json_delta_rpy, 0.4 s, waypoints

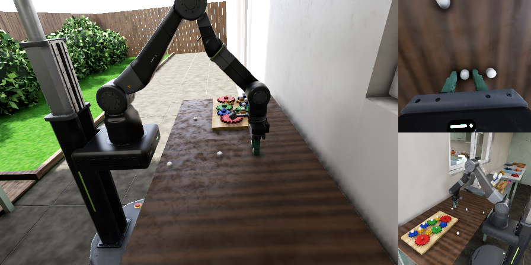R 593 -64 15, 0 0 -100, 3 100 0, 38. Base. Camera 441 -816 490, -8 89 -46, 100 4 -8

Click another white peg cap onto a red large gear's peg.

{"arm": {"position": {"x": 0.1, "y": 0.8, "z": -1.1}, "grip": 0.00}, "base": {"forward": -0.1, "left": 0.1, "turn_left": 0.0}}
